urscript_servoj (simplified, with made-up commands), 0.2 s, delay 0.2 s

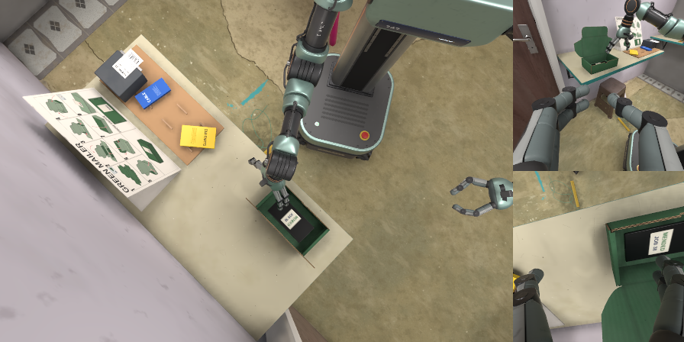R joints 22 4 88 -2 -102 -51, 559 -285 953, 14 -10 -98, 65 76 2, 126, tips 0 -86 138, 12 85 140, -12 85 140. L joints -5 46 97 114 -65 9, 479 261 1060, 35 -87 -34, -93 -37 0, 25, tips 0 22 145, 12 -21 147, -12 -21 147. Torso joints 841. Base. Camera 698 -291 2337, -12 -3 -99, -24 97 0
right: servoj([0.3799, 0.0690, 1.5429, -0.0349, -1.7745, -0.8972])
right: rq_move(0)
right: set_thumb([0.000, -0.086, 0.138])
right: set_index([0.012, 0.085, 0.140])
right: set_middle([-0.012, 0.085, 0.140])
left: servoj([-0.0957, 0.8090, 1.6871, 1.9934, -1.1282, 0.1563])
left: rq_move(203)
left: set_thumb([0.000, 0.022, 0.145])
left: set_index([0.012, -0.021, 0.147])
left: set_middle([-0.012, -0.021, 0.147])
set_torso([0.841])
set_base([0.000, 0.000, 0.0000])

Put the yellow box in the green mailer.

right: servoj([0.2664, 0.2820, 1.6655, 0.1409, -1.8183, -0.5699])
left: servoj([-0.0938, 0.8073, 1.6851, 1.9918, -1.1297, 0.1569])
left: set_middle([-0.012, -0.020, 0.146])
set_base([0.000, 0.000, -0.0002])
